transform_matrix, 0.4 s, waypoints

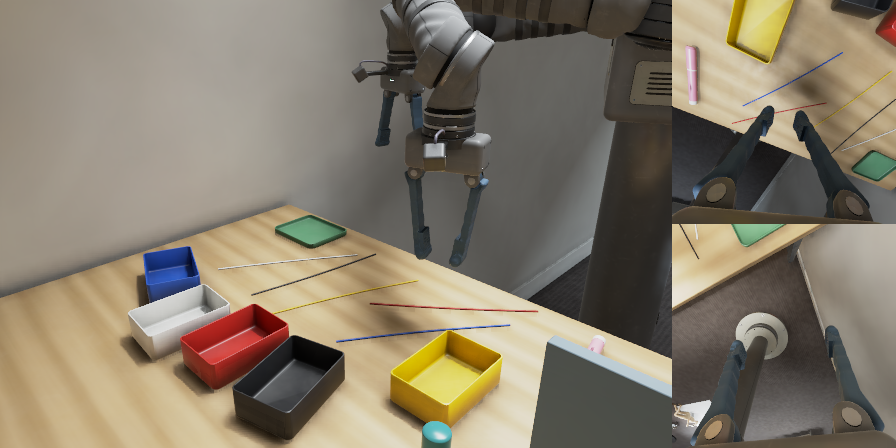R 473 136 944, 0 0 -100, 80 -60 0, 124. L 283 524 915, 0 0 -100, 100 -8 0, 32. Camera 130 1172 1233, 40 -83 -39, -91 -42 -2
right matrix: 0.600 0.800 0.000 0.473 0.800 -0.600 0.000 0.136 0.000 0.000 -1.000 0.944; gripper: 0.124
left matrix: 0.082 0.997 0.001 0.283 0.997 -0.082 0.003 0.524 0.003 0.001 -1.000 0.915; gripper: 0.032

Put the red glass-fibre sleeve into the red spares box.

left matrix: -0.315 0.949 -0.003 0.268 0.949 0.315 0.001 0.483 0.002 -0.003 -1.000 0.863
